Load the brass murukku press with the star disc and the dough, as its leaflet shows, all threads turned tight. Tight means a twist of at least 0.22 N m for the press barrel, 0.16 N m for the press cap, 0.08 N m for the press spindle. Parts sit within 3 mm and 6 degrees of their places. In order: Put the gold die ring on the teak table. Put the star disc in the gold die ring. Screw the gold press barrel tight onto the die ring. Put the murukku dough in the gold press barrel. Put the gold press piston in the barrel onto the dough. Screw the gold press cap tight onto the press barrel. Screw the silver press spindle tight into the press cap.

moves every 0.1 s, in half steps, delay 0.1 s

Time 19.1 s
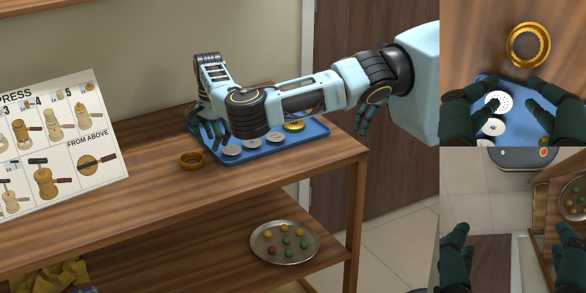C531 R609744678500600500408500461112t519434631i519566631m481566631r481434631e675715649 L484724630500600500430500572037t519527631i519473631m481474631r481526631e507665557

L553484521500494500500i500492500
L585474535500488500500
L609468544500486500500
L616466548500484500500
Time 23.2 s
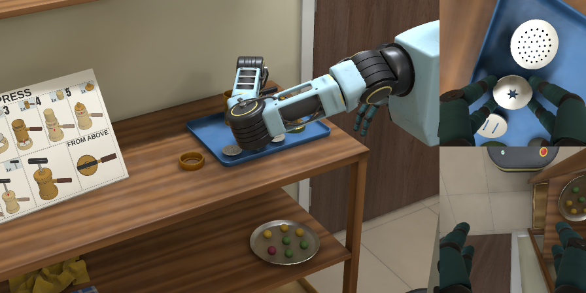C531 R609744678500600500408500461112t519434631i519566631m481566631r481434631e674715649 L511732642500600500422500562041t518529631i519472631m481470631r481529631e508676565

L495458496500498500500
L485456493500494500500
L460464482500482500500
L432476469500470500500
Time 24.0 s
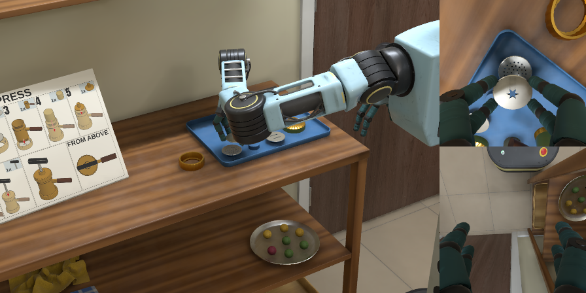C531 R609744678500600500408500461112t519434631i519566631m481566631r481434631e674715649 L498725636500600500411500545041t518529631i519472631m481470631r481529631e507669560

L380496447500448503500
L385498448500450503500
L407506456500458503500
L432514466499470502500
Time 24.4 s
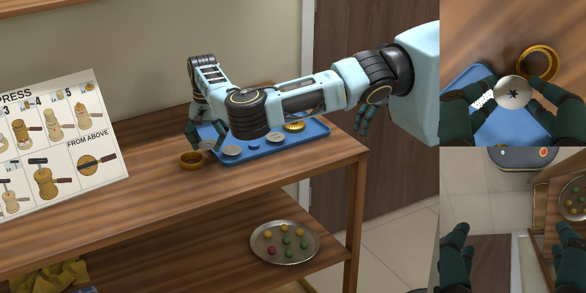C531 R609744678500600500408500461112t519434631i519566631m481566631r481434631e675715649 L478725628501600500402501519041t518529631i519472631m481470631r481529631e507665557

L461514481499482502500
hold
hold
hold
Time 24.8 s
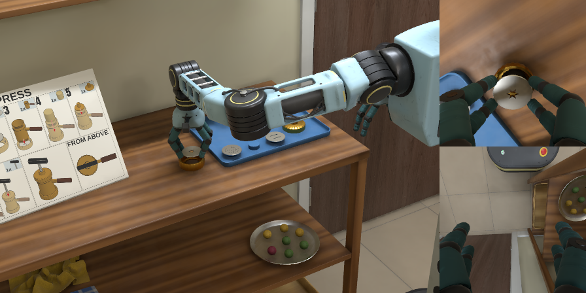C531 R609744678500600500408500461112t519434631i519566631m481566631r481434631e675715649 L470727624501600500400501506041t518529631i519472631m481470631r481529631e507666557

hold
L503500497
L503504497
L503506497
L503508500i500502500m500503500r500497500
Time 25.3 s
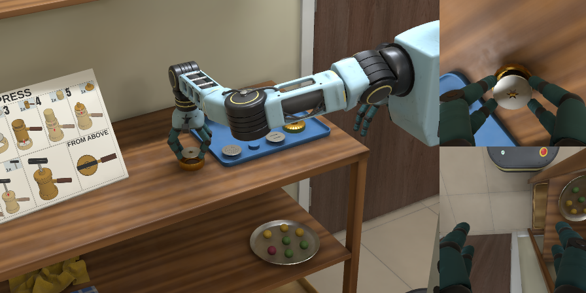C531 R609744678500600500408500461112t519434631i519566631m481566631r481434631e675715649 L469727624500600500400500505041t518529631i519472631m481470631r481529631e507666557

L503506500t500499500i500501500m500501500r500499500
L503504500t500501500i500499500m500499500r500501500
Lt500504500i500497500m500497500r500503500
Lt500505500i500496500m500496500r500504500
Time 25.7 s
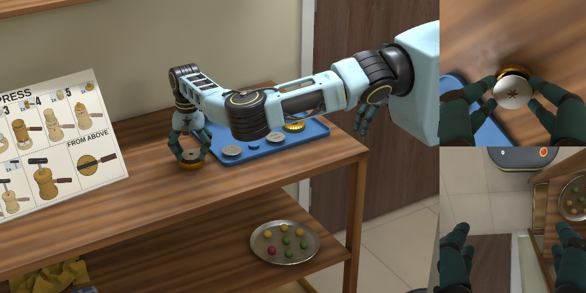C531 R609744678500600500408500461112t519434631i519566631m481566631r481434631e675715649 L469729624500600500400500505042t518529631i519471631m481470631r481530631e507666558

hold
Li500497500m500498500
hold
hold
L511484515502494501500t500504500i500495500m500496500r500504500
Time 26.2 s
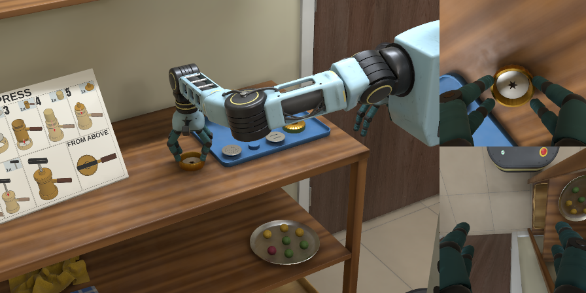C531 R609744678500600500408500461112t519434631i519566631m481566631r481434631e675715649 L469729624500600500400500505050t518534631i519467631m481466631r481533631e507666558

L521466534502488501500
L537440559500478500500
L547422581500470500500
L557410597500464500500
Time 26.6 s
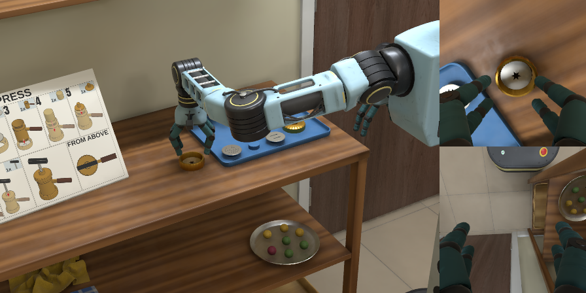C531 R609744678500600500408500461112t519434631i519566631m481566631r481434631e675715649 L472725628500600500400500500058t518537631i519463631m481463631r481537631e507668560

L562406607500462500500
L566412615500460500500
L571422621500458500500e509492620
L575440628500458500500e514474621
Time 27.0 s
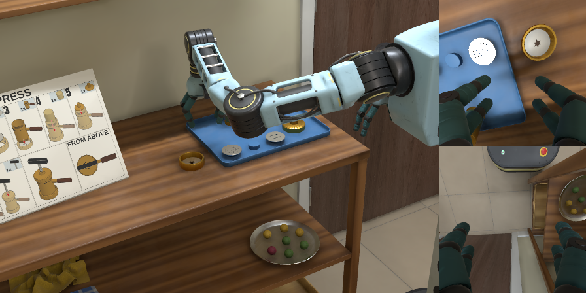C531 R609744678500600500408500461112t519434631i519566631m481566631r481434631e675715649 L480711644500600500402500480059t518537631i519462631m481463631r481537631e507673574

L577456632502458501500e521468622
L577472632502460501500e534476622
L572486626502464501500e543482620
L559502601502472501500
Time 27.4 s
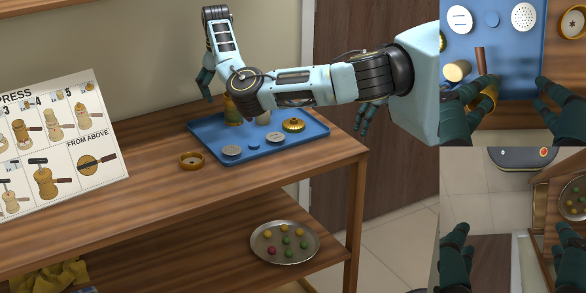C531 R609745678500600500408500461112t519434631i519566631m481566631r481434631e675715649 L492704665500600499409500458059t518537631i519462631m481463631r481537631e510669594

L543516570502480501500
L525518539502488501500
hold
L506504505
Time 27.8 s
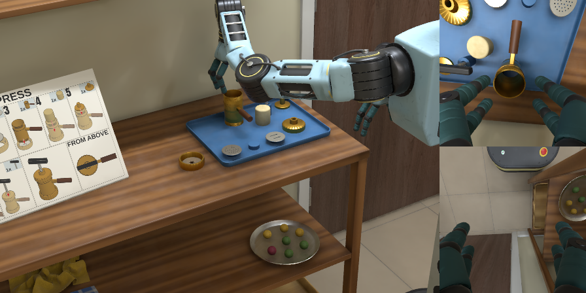C531 R609745678500600500408500461112t519434631i519566631m481566631r481434631e674715649 L499705679500600499416500446059t518537631i519462631m481463631r481537631e515668606

hold
hold
hold
L503516497
L503532497
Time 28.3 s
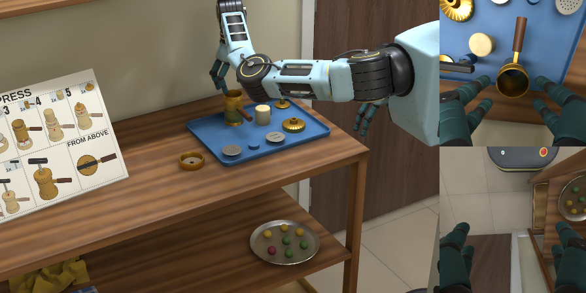C531 R609744678500600500408500461112t519434631i519566631m481566631r481434631e674715649 L500706680500600500416500445059t518537631i519462631m481463631r481537631e516668607

L503542497
L504540498
L504530498
L504522498t500494500i500506500m500506500r500494500
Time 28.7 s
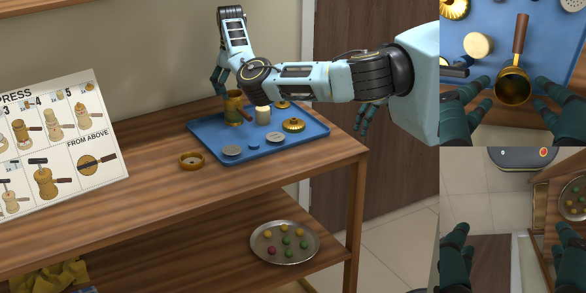C531 R609744678500600500408500461112t519434631i519566631m481566631r481434631e674715649 L500711680500600500416500445059t518537631i519462631m481463631r481537631e516671606

Lt500488500i500512500m500512500r500488500
L501506498t500488500i500512500m500512500r500488500
L501502498t500499500i500502500m500502500r500498500
Lt500494498i500510497m500511497r500489497
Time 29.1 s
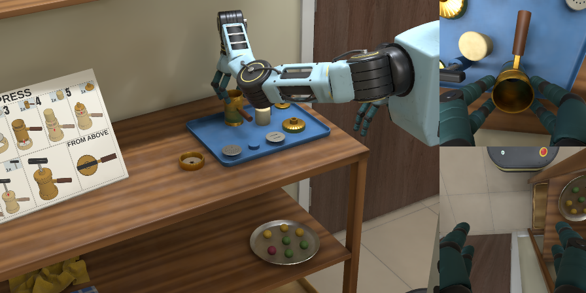C531 R609744678500600500408500461112t519434631i519566631m481566631r481434631e674715649 L500714680500600500416500445043t518529631i519470631m481470631r481530631e516672606

Lt500483494i500526491m500527491r500474491
Lt500474490i500538483m500539483r500462483
hold
hold
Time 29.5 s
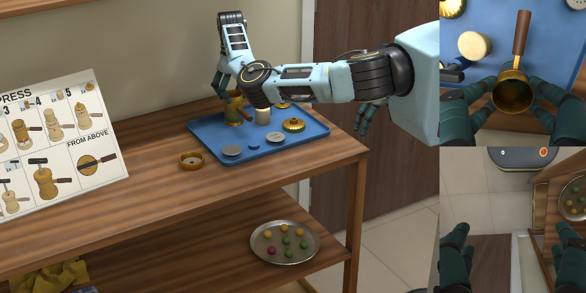C531 R609744678500600500408500461112t519434631i519566631m481566631r481434631e674715649 L500714680500600500416500445038t519527630i519472630m481472630r481527630e516672606

L493484481500490500500
L479470456500476500500
L459462419500454500500
L441462383500436500500
L429464360500424500500
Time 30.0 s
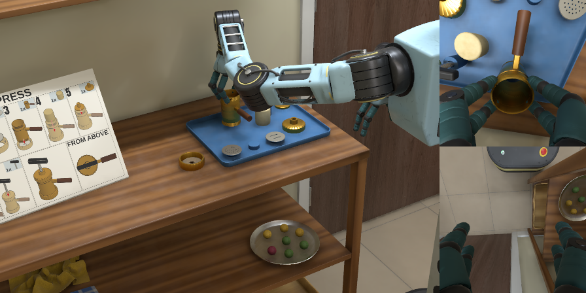C531 R609745678500600500408500461112t519434631i519566631m481566631r481434631e674716649 L497712675500600500423500436038t519526630i519472630m481472630r481527630e513672600

L421466348498418499500
L420468347498414499500
L420470347498414499500
L421474348498414499500
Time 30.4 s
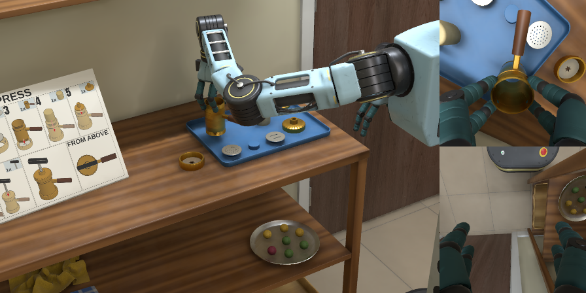C531 R609744678500600500408500461112t519434631i519566631m481566631r481434631e675716649 L485707652500600501456501410038t519526630i519472630m481472630r481527630e507670580

L424482353497420500500
L441500383497436500500
L461516418497456500500
L480518455500476500500
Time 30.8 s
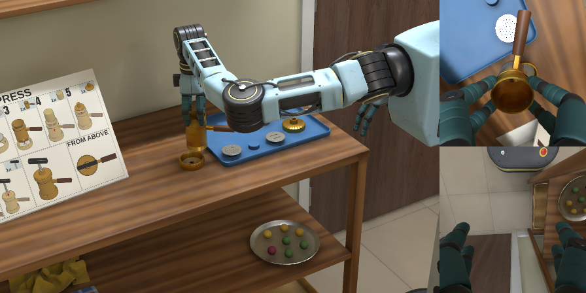C531 R609744678500600500408500461112t519434631i519566631m481566631r481434631e675715649 L472706630500600500499500400038t519526630i519472630m481472631r481527630e506662561

hold
L499500492500496500500
hold
hold
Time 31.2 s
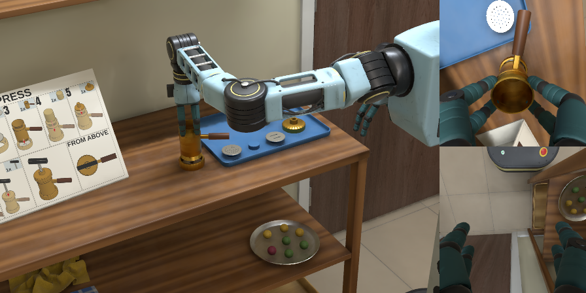C531 R609745678500600500408500461112t519434631i519566631m481566631r481434631e675715649 L469708624500600500510500400038t519526630i519472630m481472631r481527630e506660557

hold
L504498498
L503500497t499478492i501536484m501537483
L503504497
L503506497
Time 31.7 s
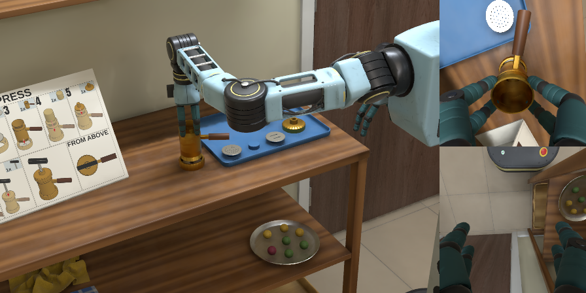C531 R609744678500600500408500461112t519434631i519566631m481566631r481434631e675715649 L469709624500600500510500400038t519526630i519472630m481472630r481527630e506660557

L504510498
L503510500
L504510498
L504514498
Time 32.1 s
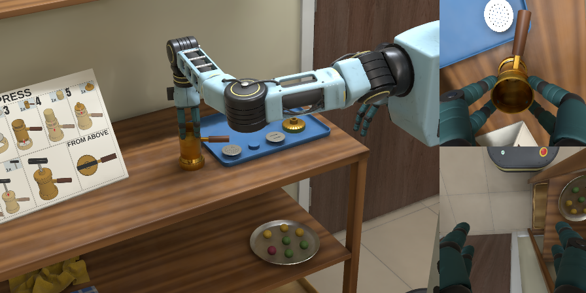C531 R609744678500600500408500461112t519434631i519566631m481566631r481434631e675715649 L469710624500600500510500400038t519526630i519472630m481472630r481527630e506660557

L503518497
L501496498
hold
hold
